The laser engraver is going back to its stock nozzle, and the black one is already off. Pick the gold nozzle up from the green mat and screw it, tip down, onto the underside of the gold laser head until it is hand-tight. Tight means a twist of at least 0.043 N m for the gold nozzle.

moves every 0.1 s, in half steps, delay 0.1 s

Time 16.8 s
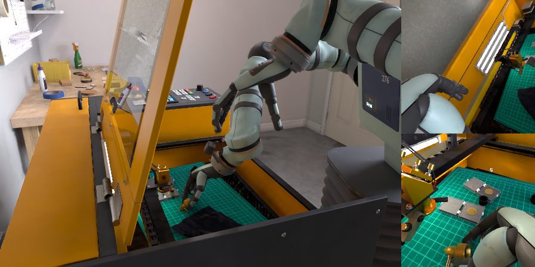C521 R494607420457575450453529583014t513522604i512559605m505538553e547528479 L522542378500600500600500496081t513510603i518411604m503410605e583519316

Rm500498506
Rm500499507
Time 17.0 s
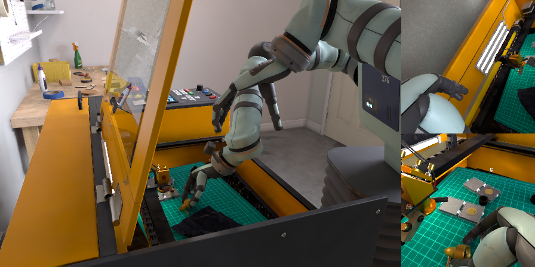C521 R494607420457575450453529583016t513520604i512560605m505536556e547528479 L522542378500600500600500496081t513510603i518411604m503410605e583519316

R500496500503498495500t500499500m500500505
R498496499507494485500m500501503
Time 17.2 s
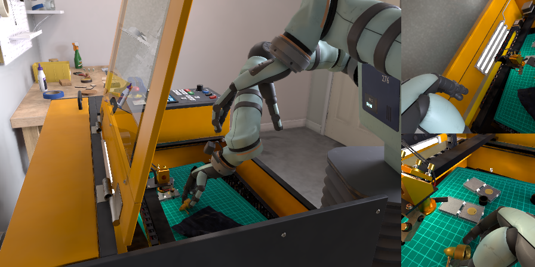C521 R494607420459577450453529583016t513519604i512560605m505536559e547528479 L522542378500600500600500496081t513510603i518411604m503410605e583519316

R496496500511492479500m500500502
R494496499515490476500m500500502
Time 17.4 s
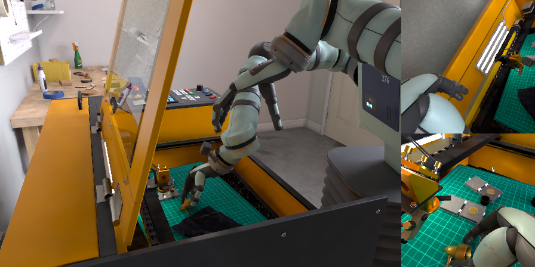C521 R494607420467582453453529583017t512519604i512560605m506536561e547528478 L522542378500600500600500496081t513510603i518411604m503410605e583519316

R492496497515488476500
R493496496513488475500i500501500
